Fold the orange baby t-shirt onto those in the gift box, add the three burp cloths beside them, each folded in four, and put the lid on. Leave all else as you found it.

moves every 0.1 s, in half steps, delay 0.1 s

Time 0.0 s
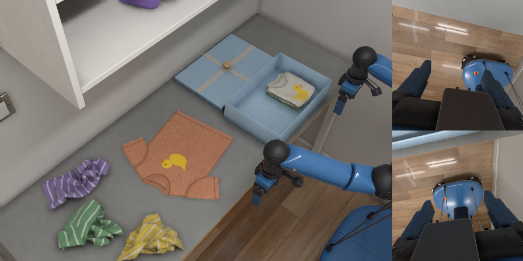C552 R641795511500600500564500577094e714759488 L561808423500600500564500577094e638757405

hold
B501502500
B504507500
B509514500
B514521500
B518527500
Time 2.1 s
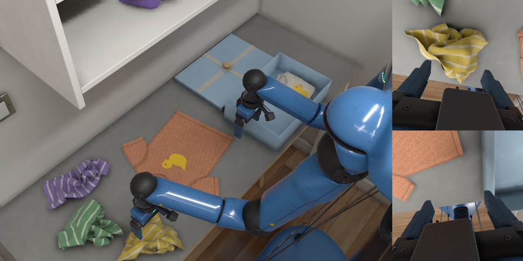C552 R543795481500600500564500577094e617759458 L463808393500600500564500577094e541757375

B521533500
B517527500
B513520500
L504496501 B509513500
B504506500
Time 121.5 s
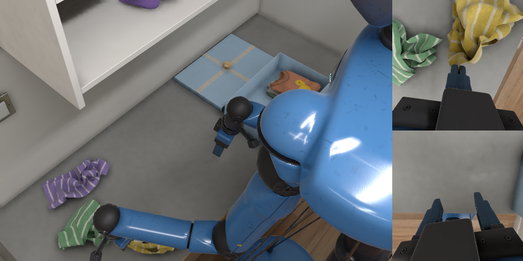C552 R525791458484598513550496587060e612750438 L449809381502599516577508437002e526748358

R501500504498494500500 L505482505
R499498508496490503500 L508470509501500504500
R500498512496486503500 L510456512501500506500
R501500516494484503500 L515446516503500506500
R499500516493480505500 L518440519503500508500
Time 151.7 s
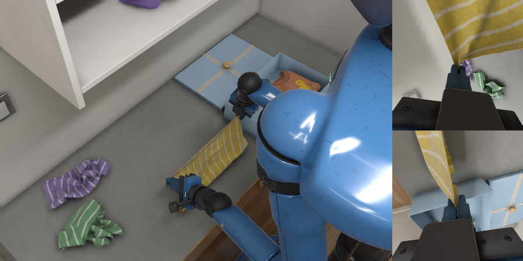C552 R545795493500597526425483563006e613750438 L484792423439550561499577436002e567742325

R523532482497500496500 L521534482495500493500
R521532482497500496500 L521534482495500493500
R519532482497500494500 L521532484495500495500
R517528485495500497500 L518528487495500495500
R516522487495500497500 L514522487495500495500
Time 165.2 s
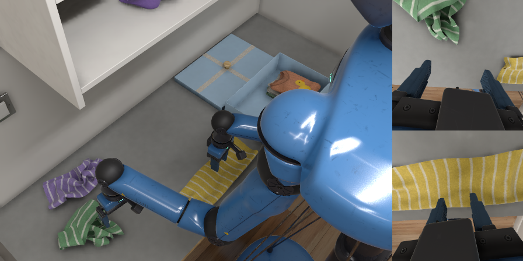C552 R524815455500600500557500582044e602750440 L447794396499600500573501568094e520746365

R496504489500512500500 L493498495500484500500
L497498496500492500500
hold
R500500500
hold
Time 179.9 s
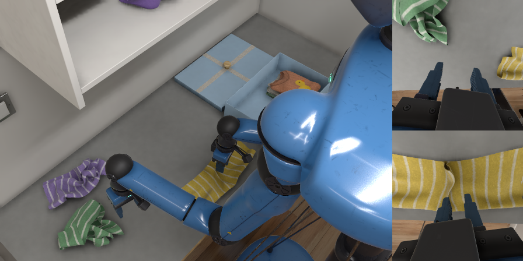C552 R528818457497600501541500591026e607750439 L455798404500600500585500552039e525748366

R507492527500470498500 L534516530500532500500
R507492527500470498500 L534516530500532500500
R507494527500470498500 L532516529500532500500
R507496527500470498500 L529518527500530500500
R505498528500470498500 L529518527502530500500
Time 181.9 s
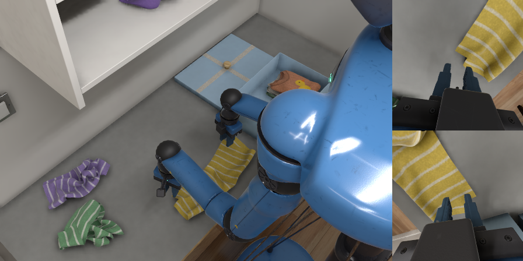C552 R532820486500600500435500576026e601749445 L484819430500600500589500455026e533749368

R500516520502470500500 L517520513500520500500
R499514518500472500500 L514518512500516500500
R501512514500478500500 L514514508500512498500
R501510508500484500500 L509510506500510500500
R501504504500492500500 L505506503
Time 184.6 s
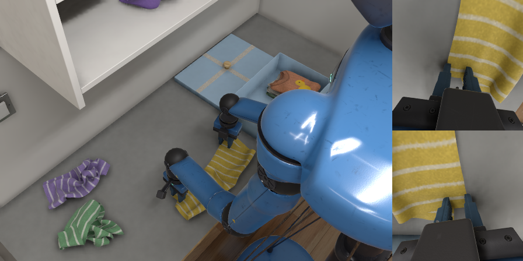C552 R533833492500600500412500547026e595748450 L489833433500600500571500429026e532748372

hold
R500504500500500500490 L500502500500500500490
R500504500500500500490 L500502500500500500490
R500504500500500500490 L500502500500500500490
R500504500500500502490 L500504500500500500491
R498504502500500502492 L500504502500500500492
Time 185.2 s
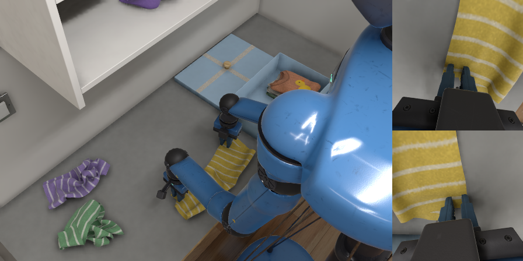C552 R533833492500600500412501547017e595748450 L489833433500600500571500429016e532748372

R498504502500500500492 L498504502500500500494
R498504500502500500492
R498506500502500500493
L498504502500500500495
hold
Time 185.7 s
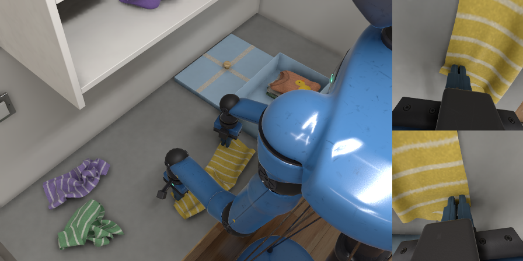C552 R533833492501600500412500547008e595748450 L489833433500600500571500429000e532748372

hold
hold
R496504503500500502495
hold
R498506502
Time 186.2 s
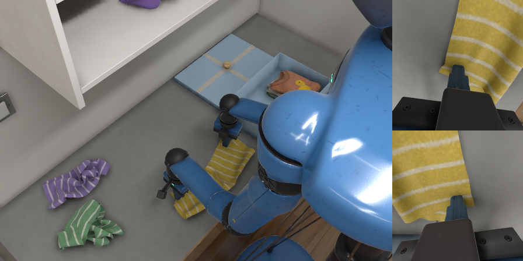C552 R533833492500600500412500547000e595748450 L489833433500600500571500429000e532748372

L498506500
hold
R498504500
L498504500
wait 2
R502498502 L498498500
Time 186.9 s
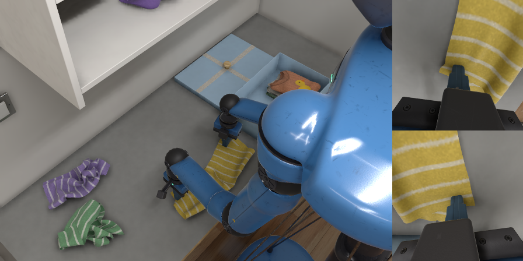C552 R533833492500600500412500547000e595748450 L489833433500600500571500429000e532748372

R504490501500504500500 L500490498500498500500
R506480501498506500500 L499480494
R510472498498506500500 L501472492500498500500
R516468497500508500500 L504468489502496500500
R518466497500510500500 L506468487
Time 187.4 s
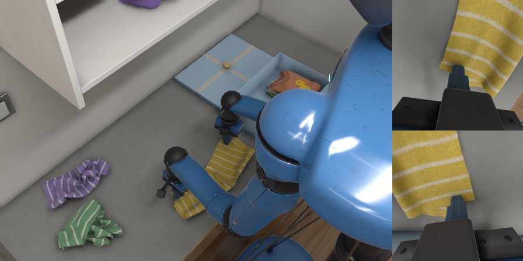C552 R535829492500600500414500551000e599749448 L489829432500600500572500430000e534749368

R520470496500508500500 L506470487500496502500
R518472497500508500500 L507470484500496502500
R522474496502508500500 L509472482500496502500
R524472496502508502500 L509474480500496502500
R528474495503506504500 L510476478502496502500
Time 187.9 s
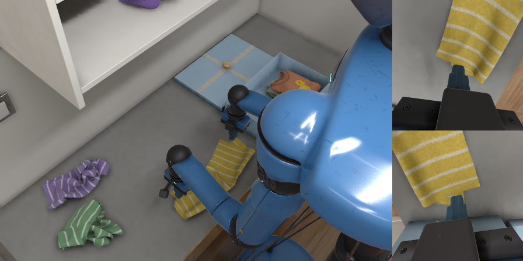C552 R540821491500600500418499557000e604750444 L491821428499600501574501433000e538750363

R530476495503506504500 L512476475502496502500
R529476493502506502500 L514476475503496504500
R529478491502506502500 L514478475
R528480489503504504500 L516480477502500502500
R526480489 L516480477502500502500
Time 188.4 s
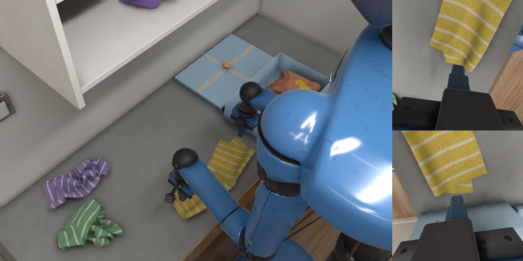C552 R547814489497600503422496562000e612750438 L494814421497600503576505436000e544750356

R526480487500502502500 L516480477503500504500
R528482485502502502500 L518482476
R530484484503502504500 L520484476500500502500
R528484485 L520484476503500504500
R526486485502500502500 L518486478
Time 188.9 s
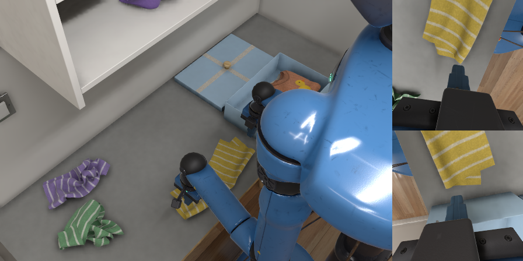C552 R555809486494600505423492563000e621750432 L499809415494600505576508436000e550750348

R523488483502500502500 L517490481
R518492487 L514492485500500502500
R513494492500502502500 L510494490
R507496495 L507496495
R504498497500500500500
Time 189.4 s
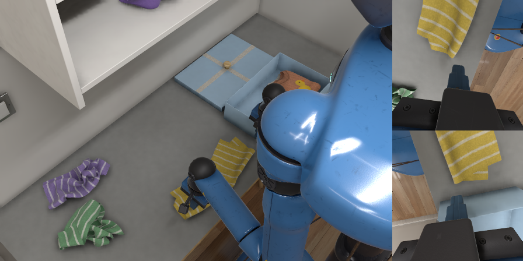C552 R561806482492599506424490564000e627748426 L504806410492599507576510436000e554749341

R500500500 L500500500
hold
R498502502500500500529 L498500502500500500529
R491504504500498498500 L496504509
R481506508497494496500 L491506516500504498500
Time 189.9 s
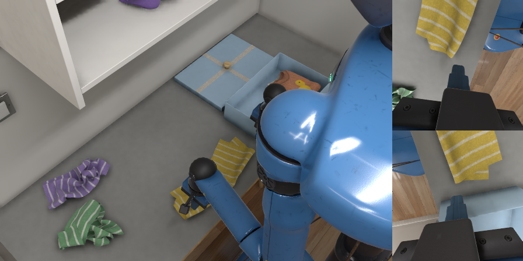C552 R561806482492599506424490564000e626749427 L503806410492599507576510436000e553749342

R472510511497492496500 L486510525497506496500
R466516514497490496500 L483516532495506495500
R462522515497488494500 L480520536495508495500
R458524516497488494500 L479524539495508495500
R458526516497488494500 L480526536495508495500
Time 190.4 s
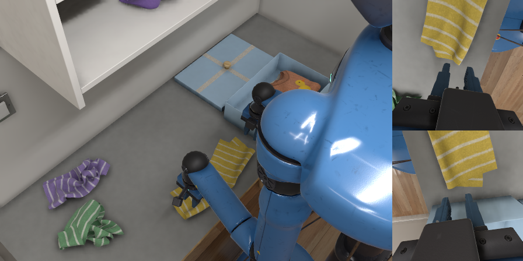C552 R552811485496600503418495557029e616750435 L499810418496600504572505431029e546750352

R462528515497488494500 L482526534497508496500
R464528513497488496500 L481528532498506498500
R464530513498488498500 L481530532498506498500
R466532512498488498500 L483532530500508498500
R468532512500488500500 L485532527500508498500
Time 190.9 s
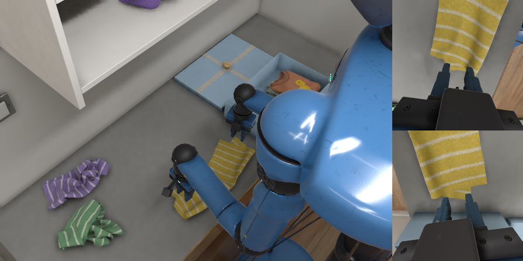C552 R542818489500600500412500548029e607750442 L494818427499600501568501427029e540750361

R469534510500490500500 L484534525500506500500
R471538509500490500500 L484536525500506500500
R475536509500492502500 L488536521500506500500
R479534506500492502500 L489534516
R485528505500494500500 L492530512500502502500
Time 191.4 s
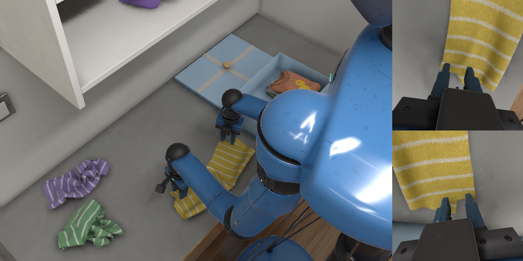C552 R534828492500600500408500539029e598748448 L490828434500600500563500422029e534748370

R489520504500496500500 L496522509502502502500
R494512501 L499510504502502500500
hold
hold
hold
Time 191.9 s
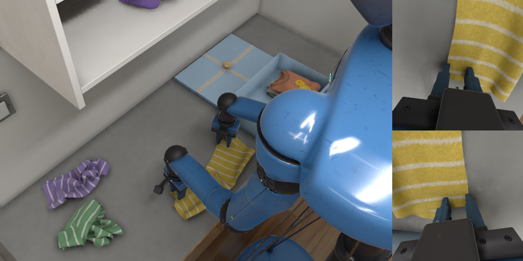C552 R531833493500600500407500536029e594747451 L489833436500600501562500421029e531748373

L500500500
L500502500
R500502500 L500502500
hold
L500502500
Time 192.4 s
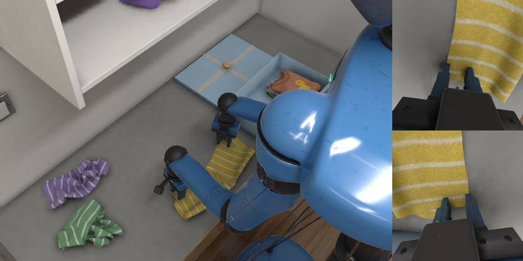C552 R531833492500600500407500536029e594747451 L489833436500600501562501421029e531747373

R502502500
L500502500
R500502500
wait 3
R496502503 L497502505
R491502506 L492504510
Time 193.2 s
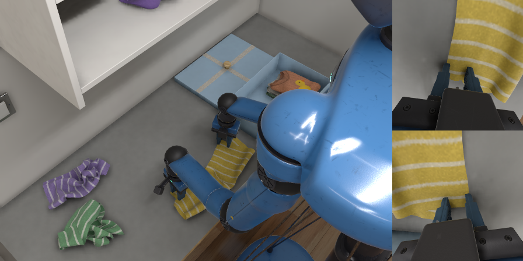C552 R531833493500600500407500536029e593747451 L489833436500600501562500422029e531747374

R487502508 L488504512
R485502509 L486504513
R485504509 L484504515
R485504509 L486504515
R489504506 L490504510
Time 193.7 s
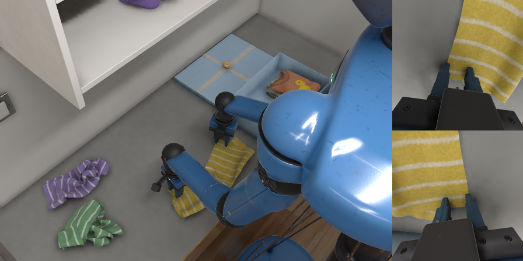C552 R529834494501600500407501536029e590746453 L486833439500600500562500422030e528746378

hold
hold
hold
hold
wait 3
L498506500498500498500
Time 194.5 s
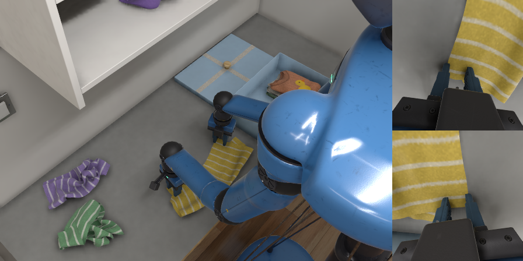C552 R528834495500600500407500536029e589746454 L485833440500600500562500422029e527746379

L498506500497500496500
R498506502
L498506500
L498506500500500500500
hold
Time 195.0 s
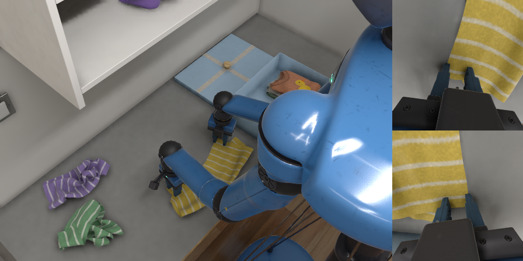C552 R528834495500600500407500536029e589746454 L485834440502600499562498422029e526745380

hold
R498506500500500500490 L498506500500500500490
R498506500500500500490 L498506500500500500490
R498506502500500500490 L498506500500500500490
hold
R500508500500500498490
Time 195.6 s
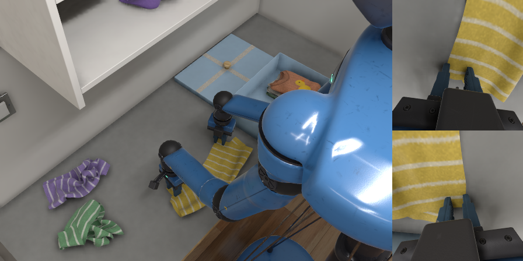C552 R527834495500600500407500536020e589746454 L485834440502600498562497422024e526745380

R502508500500500498490 L498506502502500500490
R502508500500500500494 L498506502502500500490
R504508499500500500495 L498508500500500500495
R504508497 L498506500500500502494
L498506500500500502494
